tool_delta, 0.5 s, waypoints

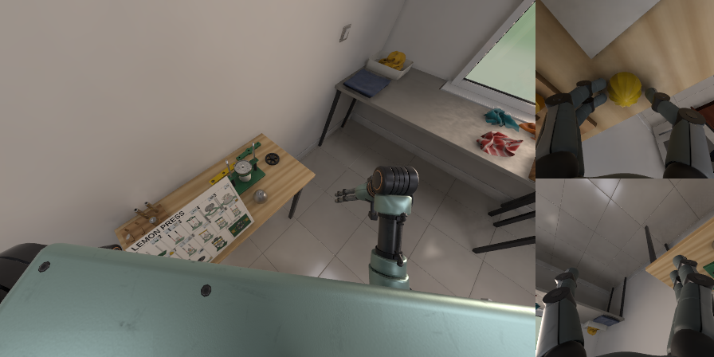R 328 579 278, 15 96 26, -98 12 13, 126, tips 0 -75 146, 12 74 147, -12 74 147. L -538 871 95, 0 100 0, 10 0 -100, 54, tips 0 38 146, 12 -33 147, -12 -33 147. Base. Camera 892, 0 85 53, 100 0 0

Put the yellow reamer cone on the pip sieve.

R500500500500500500500t500500500i500500500m500500500 L500500505500500500476t500490498i500508499m500508499 B500500500
